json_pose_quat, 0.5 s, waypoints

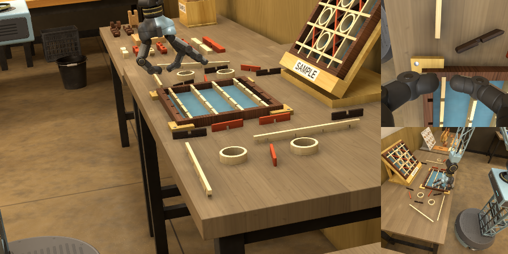R 549 -19 72, 9 -1 -100, 99 -8 9, 13, tips 0 -19 158, 30 120 161, 0 17 160, -30 124 157. Camera 142 -1736 508, 25 91 -34, 95 -30 -9
{"arm": {"position": [0.549, -0.019, 0.072], "rotation": [0.033, 0.736, 0.676, 0.028], "gripper": 0.013, "thumb": [0.000, -0.019, 0.158], "index": [0.030, 0.120, 0.161], "middle": [0.000, 0.017, 0.160], "ring": [-0.030, 0.124, 0.157]}}

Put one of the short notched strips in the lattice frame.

{"arm": {"position": [0.557, 0.139, 0.057], "rotation": [0.033, 0.739, 0.673, 0.028], "index": [0.030, 0.122, 0.159], "middle": [0.000, 0.016, 0.160]}}
